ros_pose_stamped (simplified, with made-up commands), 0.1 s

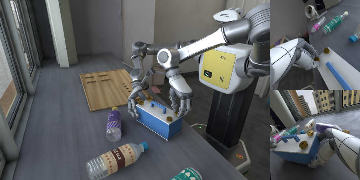R 673 61 40, -16 80 -58, 98 20 0, 85, tips 10 0 134, 26 105 137, 8 98 136, -11 46 60. L 609 219 110, -1 0 -100, 2 -100 0, 16, tips 16 -35 135, 26 -67 136, 6 -66 136, -11 -43 69. Base. Camera 1076 702 521, -43 -79 -43, -88 48 0
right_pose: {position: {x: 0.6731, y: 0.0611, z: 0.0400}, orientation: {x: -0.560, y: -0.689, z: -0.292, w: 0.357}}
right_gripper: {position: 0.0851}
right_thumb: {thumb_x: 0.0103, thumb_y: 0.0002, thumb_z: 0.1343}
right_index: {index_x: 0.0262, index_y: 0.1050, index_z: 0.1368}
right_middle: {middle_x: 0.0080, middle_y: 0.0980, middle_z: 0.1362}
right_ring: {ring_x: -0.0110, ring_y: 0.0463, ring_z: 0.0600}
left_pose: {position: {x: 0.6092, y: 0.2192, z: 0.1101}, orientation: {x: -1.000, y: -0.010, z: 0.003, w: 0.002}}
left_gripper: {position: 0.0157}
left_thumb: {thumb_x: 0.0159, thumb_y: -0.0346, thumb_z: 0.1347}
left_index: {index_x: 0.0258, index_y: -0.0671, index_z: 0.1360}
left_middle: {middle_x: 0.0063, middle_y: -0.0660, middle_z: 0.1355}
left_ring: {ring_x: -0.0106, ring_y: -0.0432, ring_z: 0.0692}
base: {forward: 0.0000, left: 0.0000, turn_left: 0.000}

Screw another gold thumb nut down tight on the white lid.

right_pose: {position: {x: 0.6731, y: 0.0608, z: 0.0403}, orientation: {x: -0.560, y: -0.689, z: -0.292, w: 0.357}}
right_gripper: {position: 0.0698}
right_thumb: {thumb_x: 0.0042, thumb_y: 0.0317, thumb_z: 0.1331}
right_index: {index_x: 0.0253, index_y: 0.0996, index_z: 0.1381}
right_middle: {middle_x: 0.0075, middle_y: 0.0784, middle_z: 0.1336}
right_ring: {ring_x: -0.0110, ring_y: 0.0464, ring_z: 0.0601}
left_pose: {position: {x: 0.6094, y: 0.2190, z: 0.1102}, orientation: {x: -0.992, y: 0.129, z: 0.003, w: 0.003}}
left_gripper: {position: 0.0002}
left_thumb: {thumb_x: 0.0169, thumb_y: -0.0496, thumb_z: 0.1297}
left_index: {index_x: 0.0249, index_y: -0.0591, index_z: 0.1330}
left_middle: {middle_x: 0.0069, middle_y: -0.0603, middle_z: 0.1326}
left_ring: {ring_x: -0.0106, ring_y: -0.0432, ring_z: 0.0662}
